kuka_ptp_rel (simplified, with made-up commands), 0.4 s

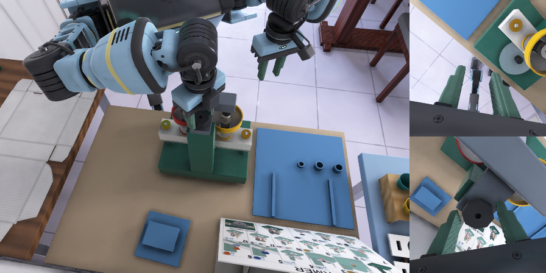R joints 145 16 -84 79 109 -106 -136, 521 -59 353, 0 0 -100, -38 92 0, 50. L joints 150 39 -87 105 116 -103 68, 452 166 344, 0 0 -100, -4 -100 0, 35. Torso joints 330. Base. Camera 859 -180 871, -47 18 -86, 38 93 -1

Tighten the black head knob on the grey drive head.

R: PTP_REL {A1 0.16, A2 -0.03, A3 -0.22, A4 -0.03, A5 0.17, A6 0.14, A7 4.41}
R: GRIP(28.6)
